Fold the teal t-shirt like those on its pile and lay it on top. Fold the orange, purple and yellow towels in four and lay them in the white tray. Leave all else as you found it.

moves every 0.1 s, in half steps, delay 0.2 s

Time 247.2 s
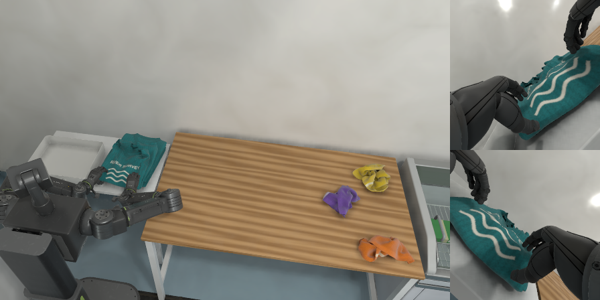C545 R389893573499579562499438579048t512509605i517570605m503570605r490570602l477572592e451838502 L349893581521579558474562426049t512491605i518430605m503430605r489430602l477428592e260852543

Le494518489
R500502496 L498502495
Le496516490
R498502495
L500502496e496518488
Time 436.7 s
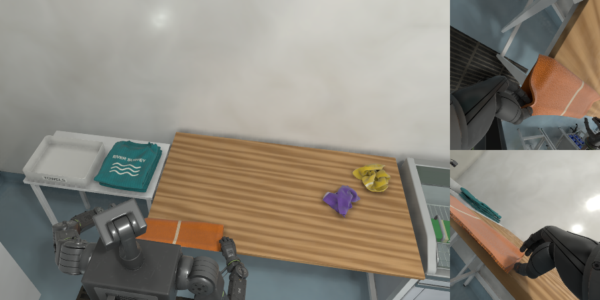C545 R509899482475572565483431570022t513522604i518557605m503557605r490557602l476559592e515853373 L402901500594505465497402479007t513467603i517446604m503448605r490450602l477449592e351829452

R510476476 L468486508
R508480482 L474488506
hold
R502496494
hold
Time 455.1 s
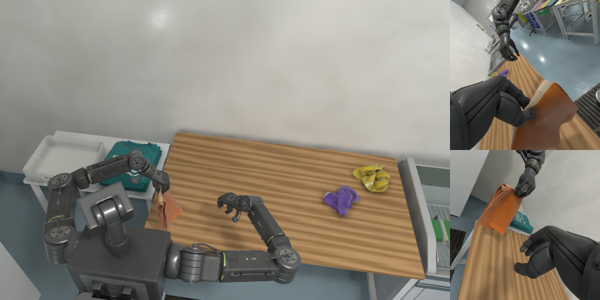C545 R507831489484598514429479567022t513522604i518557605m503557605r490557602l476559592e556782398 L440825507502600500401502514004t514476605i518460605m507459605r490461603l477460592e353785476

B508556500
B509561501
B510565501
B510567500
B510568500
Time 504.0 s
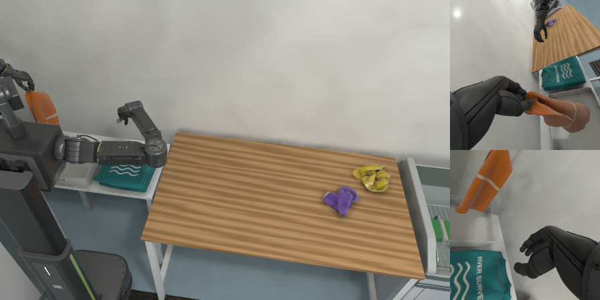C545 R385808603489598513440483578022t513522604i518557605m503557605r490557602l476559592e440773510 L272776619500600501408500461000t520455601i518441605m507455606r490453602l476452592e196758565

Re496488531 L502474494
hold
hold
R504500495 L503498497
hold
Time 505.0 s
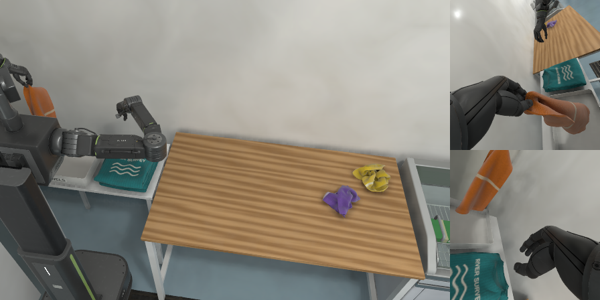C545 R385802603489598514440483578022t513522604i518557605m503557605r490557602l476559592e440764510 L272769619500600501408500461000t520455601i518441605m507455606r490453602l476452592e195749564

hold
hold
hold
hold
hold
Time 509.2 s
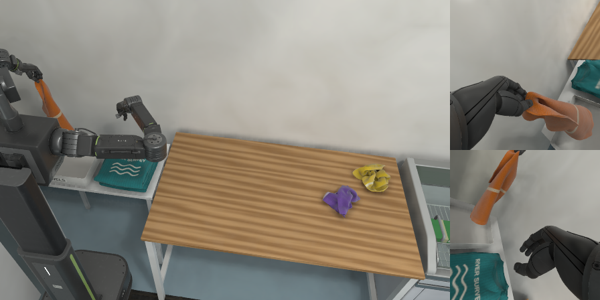C545 R385802603489598514440483578022t513522604i518557605m503557605r490557602l476559592e440764510 L282769627501600503450503414000t520456602i518441605m507455607r490453602l476452592e202743572

L522500509503466499500e535464521
L522500509503466499500e537462520
L520500508503468499500e538462518
L515500506503478499500e531472515
hold
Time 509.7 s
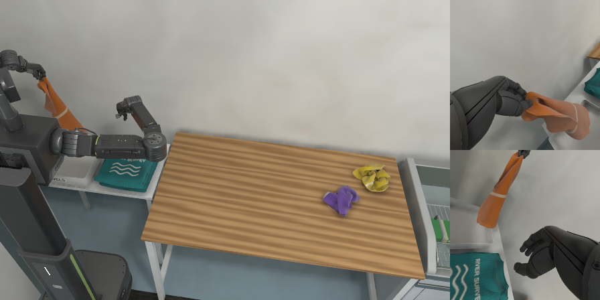C545 R385802603489598513440483578022t513522604i518557605m503557605r490557602l476559592e440764510 L286770630501600504472504404000t520456602i518441605m507455607r490453602l476452592e208736575

L505500498
L502500496500498500500
hold
hold
hold
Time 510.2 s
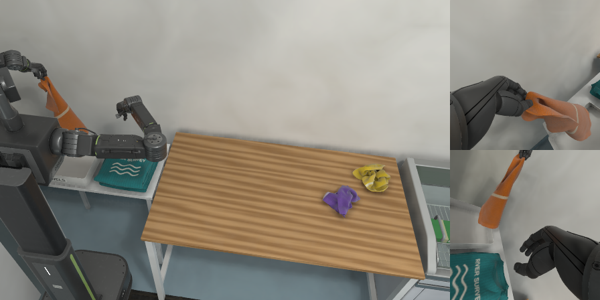C545 R385802603489598513440483578022t513522604i518557605m503557605r490557602l476559592e440764510 L287770631501600505479505402000t520456602i518441605m507455607r490453602l476452592e211732575

hold
hold
L504500495 B498499500
B490495500
B477489501
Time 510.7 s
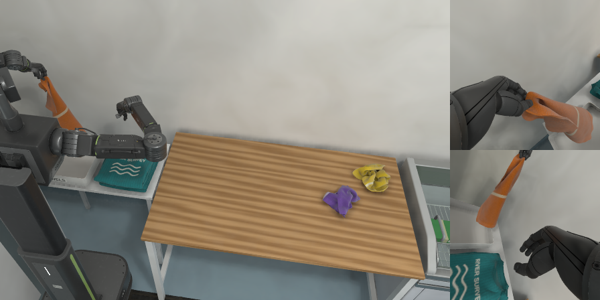C545 R385802603489598513440483578022t513522604i518557605m503557605r490557602l476559592e440764510 L287770632501600505479505402000t520456602i518441605m507455607r490453602l476452592e211732576

B464483502
B451477503
B442474502
B444475502
B449477503
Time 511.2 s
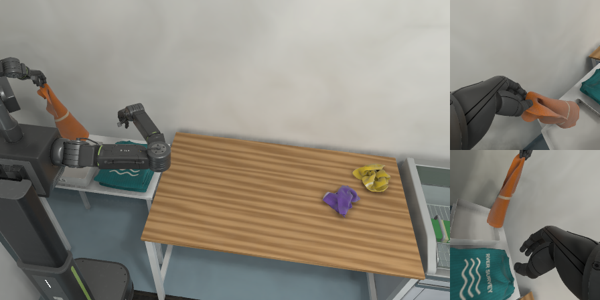C545 R390801584489598514439482577022t513522604i518557605m503557605r490557602l476559592e445765497 L292769612501600505480505402000t520456602i518441605m507455607r490453602l476452592e215732560

R497508523498500499500 B456479502
B465483502
B475488502
B486494501
R494500498 B494495500
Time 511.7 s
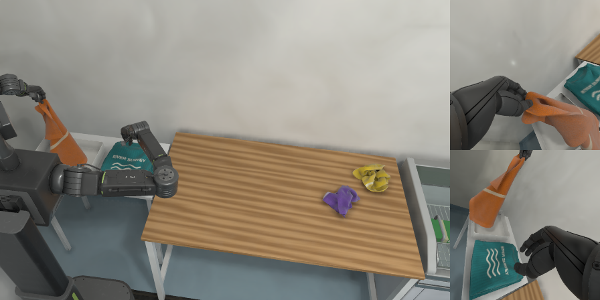C545 R399802559489598513438482577022t513522604i518557605m503557605r490557602l476559592e453767472 L300769586501600505481505402000t520456602i518441605m507455607r490453602l476452592e224733532

B492489500
B484477501
B475466501
B469458500
B465454500
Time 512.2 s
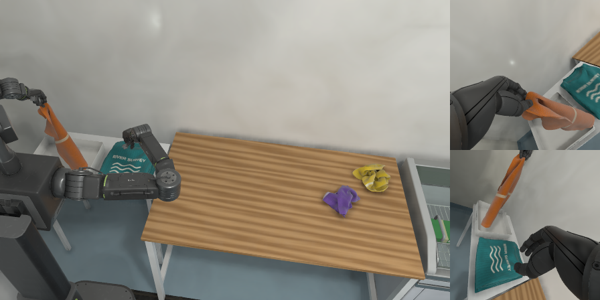C545 R402802554490599513438484577022t513522604i518557605m503557605r490557602l476559592e459767465 L304771581502600504481504402000t520456602i518441605m507455607r490453602l476452592e230733524

B465454500
B469459501
B475467501
B483477500
B492489500
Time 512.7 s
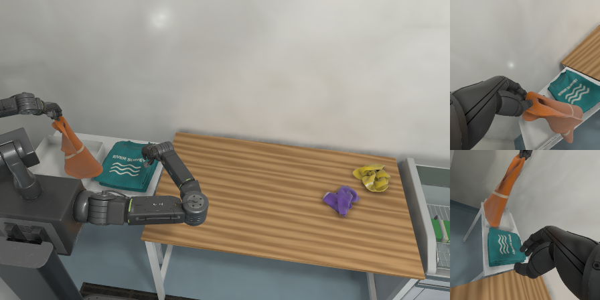C545 R428802529488598514438482576022t513522604i518557605m503557605r490557602l476559592e480767444 L329769556500600505481505402000t520456602i518441605m507455607r490453602l476452592e251733503

B498496500
B500495500
B500489500
B499483500
B498478500
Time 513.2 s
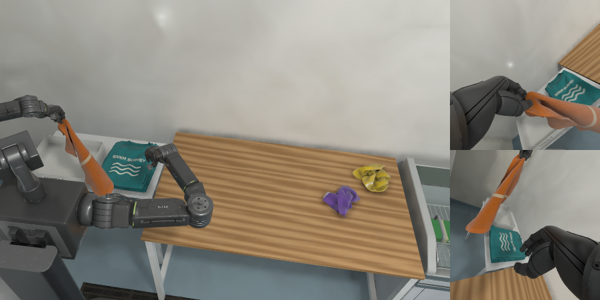C545 R430802527489599513438483576022t513522604i518557605m503557605r490557602l476559592e487767439 L331770554501600505481505402000t520456602i518441605m507455607r490453602l476452592e257733497

B498473501
B498469501
B497464501
B497460501
B497456501
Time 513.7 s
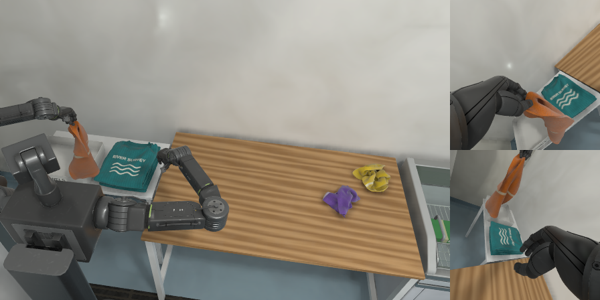C545 R445802524489598513438483576022t513522604i518557605m503557605r490557602l476559592e499767437 L346769551501600505481505402000t520456602i518441605m507455607r490453602l476452592e270733495

B496452500
B496449501
B496446501
B496443501
B496441501
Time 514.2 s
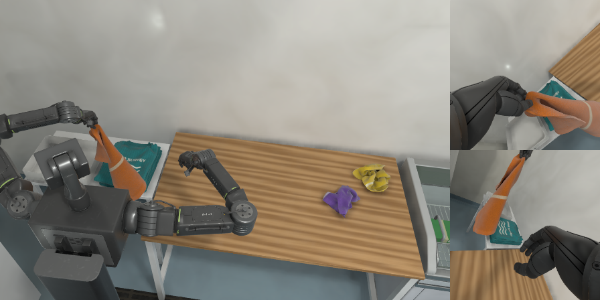C545 R470802520489598513437483576022t513522604i518557605m503557605r490557602l476559592e524767432 L371769546501600505482505402000t520456602i518441605m507455607r490453602l476452592e294733490

B496439501
B495438501
B495437501
B495436501
B495435501
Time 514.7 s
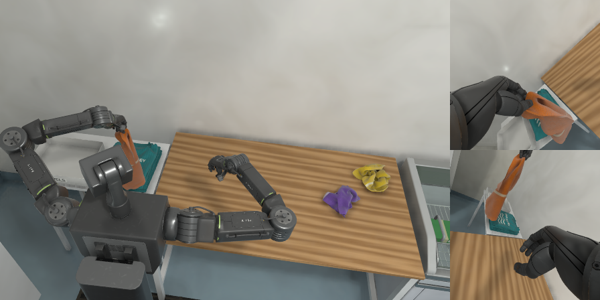C545 R502802514489598513437483576022t513522604i518557605m503557605r490557602l476559592e556767427 L403770540501600505482505402000t520456602i518441605m507455607r490453602l476452592e326733484

B496436502
B496437502
B495438501
B495440501
B496442501
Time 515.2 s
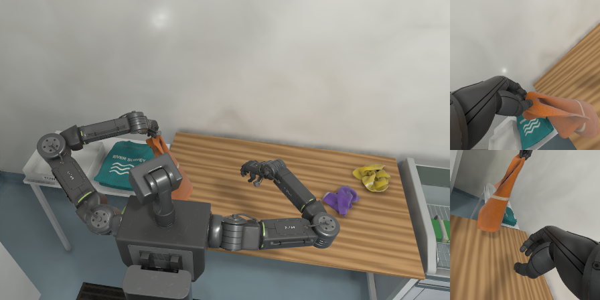C545 R537802508488598513437483576022t513522604i518557605m503557605r490557602l476559592e590767421 L438769533501600505482505402000t520456602i518441605m507455607r490453602l476452592e360733477

B496444501
B496447501
B496450501
B497454501
B497458501
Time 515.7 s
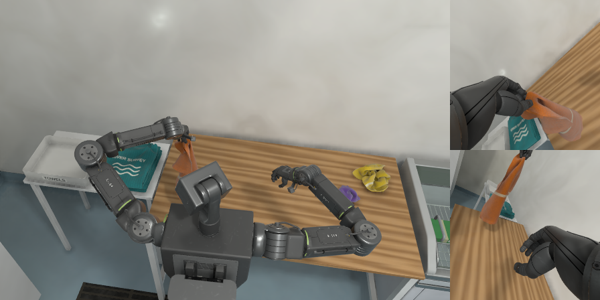C545 R570802502488598513437482575022t513522604i518557605m503557605r490557602l476559592e621768417 L471769527500600505483505402000t520456602i518441605m507455607r490453602l476452592e390733471

B497462501
B498467500
B498471500
R502504496496502505500 B498475500
B498480500
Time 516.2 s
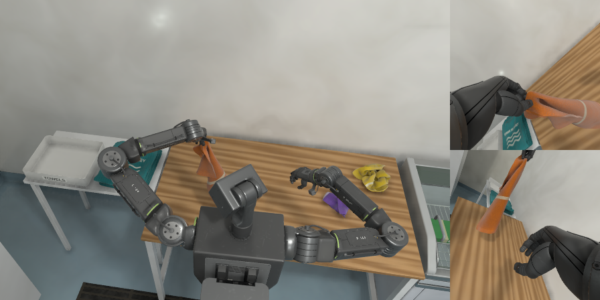C545 R587801499490598515435482574022t513522604i518557605m503557605r490557602l476559592e643769416 L487769524501600505483505402000t520456602i518441605m507455607r490453602l476452592e409735464

B499486500
B500491501
hold
hold
R490502498497500503500
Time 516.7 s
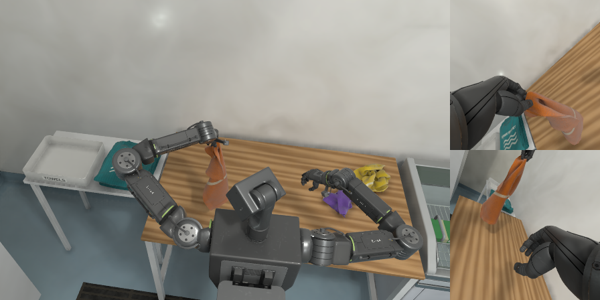C545 R597802498489598514435482574022t513522604i518557605m503557605r490557602l476559592e652769415 L497769523500600505483505402000t520456602i518441605m507455607r490453602l476452592e419735462

hold
R499504497
R497502497500500500500
R494502498
hold
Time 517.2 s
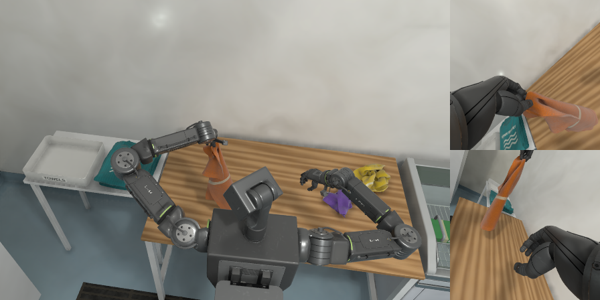C545 R596802498487598513435482574022t513522604i518557605m503557605r490557602l476559592e652769414 L497769523500600505483505402000t520456602i518441605m507455607r490453602l476452592e419734463

hold
hold
hold
hold
R494500498 L497502497
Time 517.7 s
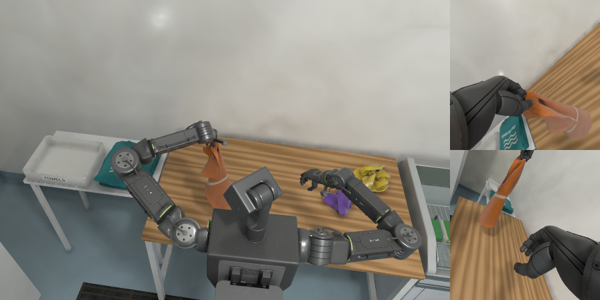C545 R596802498488598514435482574022t513522604i518557605m503557605r490557602l476559592e652769414 L496769523501600505483505402000t520456602i518441605m507455607r490453602l476452592e419734462

hold
hold
L494500498
hold
hold
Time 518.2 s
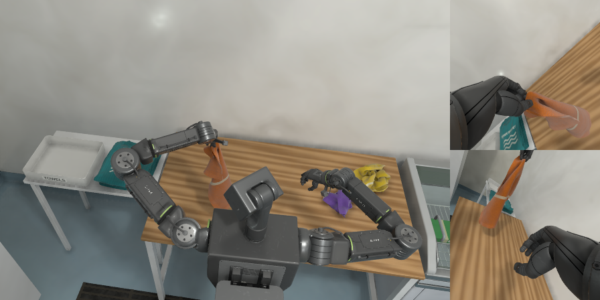C545 R596802498488598513435482574022t513522604i518557605m503557605r490557602l476559592e653769414 L496770523501600505483505402000t520456602i518441605m507455607r490453602l476452592e419735462

hold
hold
hold
hold
hold
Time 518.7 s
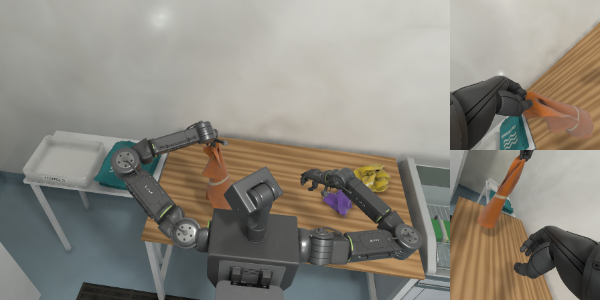C545 R596802498488598513435482574022t513522604i518557605m503557605r490557602l476559592e653769414 L496769523501600505483505402000t520456602i518441605m507455607r490453602l476452592e419734462

hold
hold
hold
hold
hold
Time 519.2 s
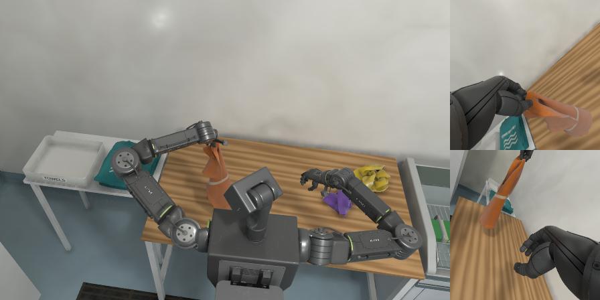C545 R596802498488598513435482574022t513522604i518557605m503557605r490557602l476559592e653769414 L496769523501600505483505402000t520456602i518441605m507455607r490453602l476452592e419734462

hold
hold
hold
hold
hold
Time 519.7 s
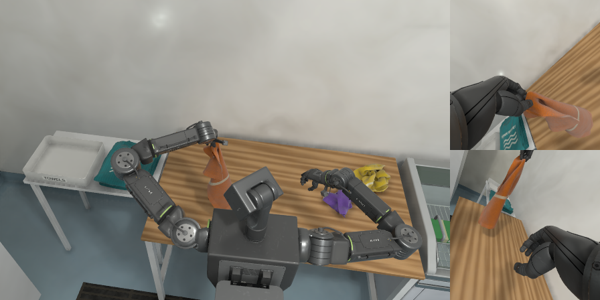C545 R596802498488598513435482574022t513522604i518557605m503557605r490557602l476559592e653769414 L496769523501600505483505402000t520456602i518441605m507455607r490453602l476452592e419734462

hold
hold
hold
hold
hold
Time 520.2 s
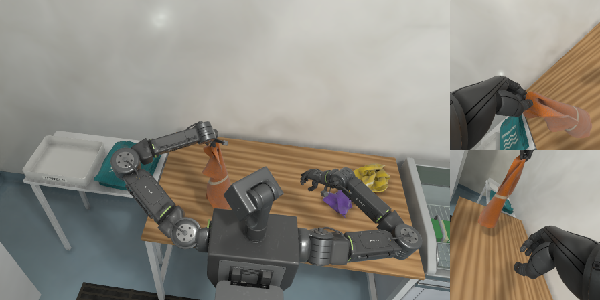C545 R596802498488598513435482574022t513522604i518557605m503557605r490557602l476559592e653769414 L496769523501600505483505402000t520456602i518441605m507455607r490453602l476452592e419734462

hold
hold
hold
hold
hold
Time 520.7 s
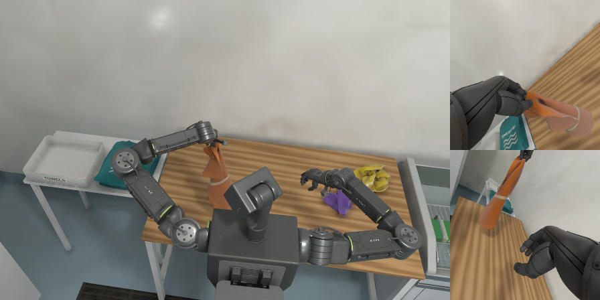C545 R596802498488598513435482574022t513522604i518557605m503557605r490557602l476559592e653769414 L496769523501600505483505402000t520456602i518441605m507455607r490453602l476452592e419734462

hold
hold
hold
hold
hold
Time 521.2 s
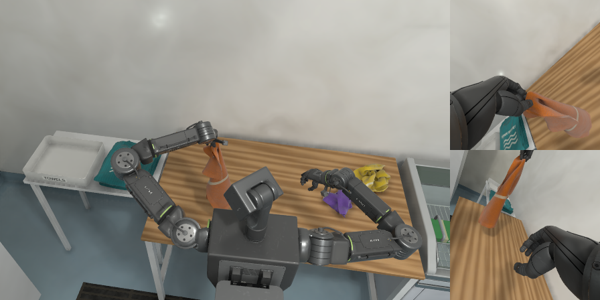C545 R596802498488598513435482574022t513522604i518557605m503557605r490557602l476559592e653769414 L496769523501600505483505402000t520456602i518441605m507455607r490453602l476452592e419734462

hold
hold
hold
hold
hold
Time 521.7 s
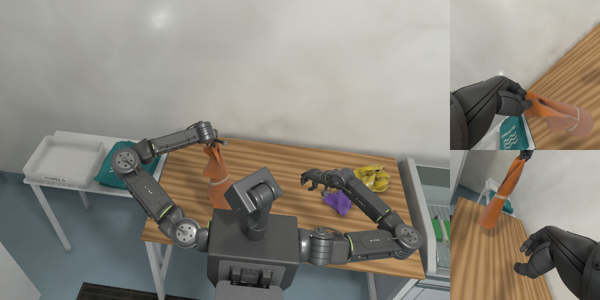C545 R596802498488598513435482574022t513522604i518557605m503557605r490557602l476559592e653769414 L496769523501600505483505402000t520456602i518441605m507455607r490453602l476452592e419734462

L496500498500510500500e524478514
L497500497500518500500
L497498497500526500500
L497498497500528500500
L495498496500530500500
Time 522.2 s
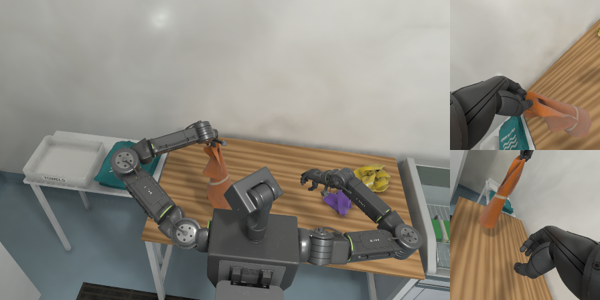C545 R596802498488598513435482574022t513522604i518557605m503557605r490557602l476559592e653769414 L497769522501600505477505403000t520455602i518441605m507455607r490453602l476452592e418734462

L495498496500530500500
L497498497500530500500m497512494
L497498497500530500500
L499498497500530500500r500501500
L497498497500528500500t498480487i500515496
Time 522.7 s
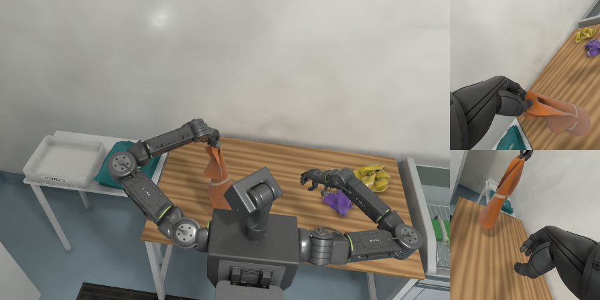C545 R596802498488598513435482574022t513522604i518557605m503557605r490557602l476559592e653769414 L497769522501600505458505410000t519454601i518441605m504460604r490453602l476452592e416736460

L497498497500528500500m501504498l500501500
L497498497500530500500t498480487
L497498497500530500500r500501500
L497498497498530499500
L498498495498530499500
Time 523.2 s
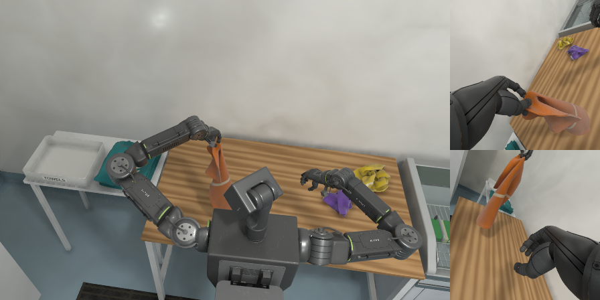C545 R596802498488598513435482574022t513522604i518557605m503557605r490557602l476559592e653769414 L497768522502600504440504420000t519453601i517440605m503465602r489454602l476452592e415738460

L497498497499530502500e527486524
L497500497499530502500
L497498497500530500500
L499498497500530500500
L499498497500530500500
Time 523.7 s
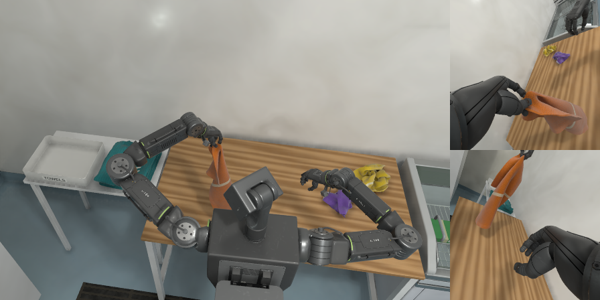C545 R596802498488598513435482574022t513522604i518557605m503557605r490557602l476559592e653769414 L498768521502600503424503435000t519452600i517440605m504466602r489454602l476453592e415740460

L499498497500528500500
L498498495500528500500
L498498495500530500500
L498498495499530502500
L497498497497530501500
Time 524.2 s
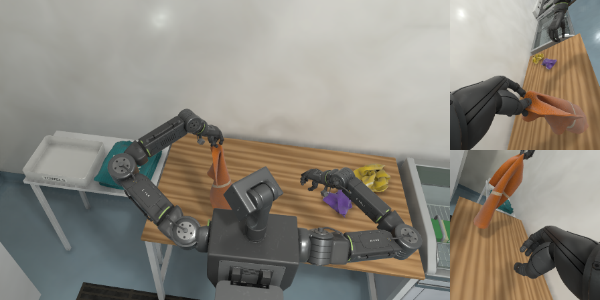C545 R596802498488598513435482574022t513522604i518557605m503557605r490557602l476559592e653769414 L498767521502600503413503452000t519452600i517439605m504466602r489455602l476453592e416741462

L497498497498530499500e535482530
L499498497500530500500
L499498497500530500500
L497498497500530500500
L497498497500530500500
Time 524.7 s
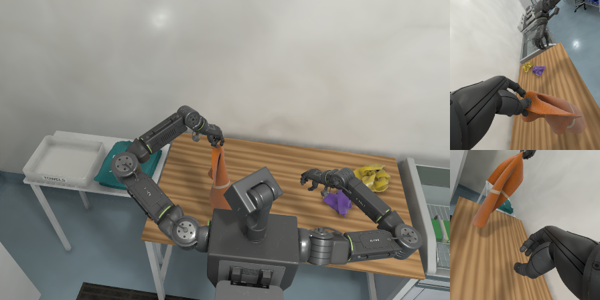C545 R596802498488598513435482574022t513522604i518557605m503557605r490557602l476559592e653769414 L498767520502600502404502471000t520452600i517439605m504466601r489455602l476453592e418742464

L497500497499530502500
L500498496499530502500
L499498497499528502500
L499500497500528500500e542480530
L497500497500530500500e541472526
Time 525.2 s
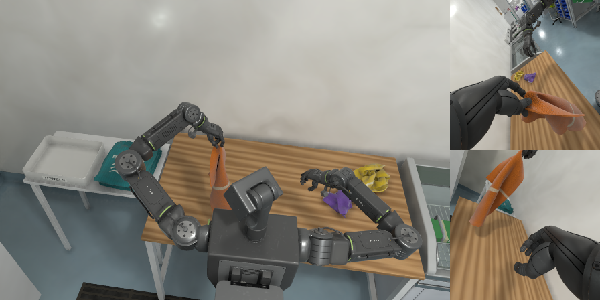C545 R596802498488598513435482574022t513522604i518557605m503557605r490557602l476559592e653769414 L499766520501600501400501492000t520451600i517439605m504467601r489455602l476453592e421742467

L497498497500530500500e542466524
L498498495500530500500e544466525
L498498495500530500500
L497498497499530502500e548474526
L499498497499530502500t497482488e550470525
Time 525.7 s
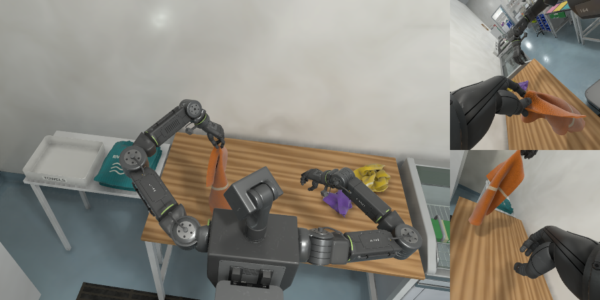C545 R596801498488598513435482574022t513522604i518557605m503557605r490557602l476559592e653768414 L499766520501600501401501513000t520451600i517439605m504467601r489455602l476453592e424740469

L499498497497530501500i500517495e554452520
L500498496497530501500e557436513
L500498496500530500500e564420507
L498498495500528500500e571412501
Lm500501500
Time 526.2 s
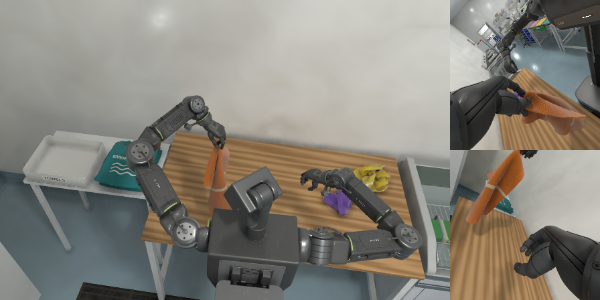C545 R596802498488598513435482574022t513522604i518557605m503557605r490557602l476559592e653768414 L500765519500600500406500534000t520450600i516439605m504467601r489455602l476453592e429734471

L494498498e550454504
R492502499
hold
hold
hold
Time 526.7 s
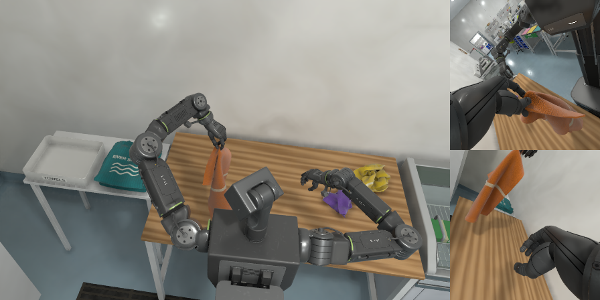C545 R596802498488598514435482574022t513522604i518557605m503557605r490557602l476559592e653769414 L500765519500600500410500543000t520450600i516439605m504467602r489455602l476453592e435723470

hold
R494508498 L497506497
R494522498e503508482 L496520498e528510512
R492542499e503526482 L496540498e527530513
R492558499e503540482 L496558498e527544513
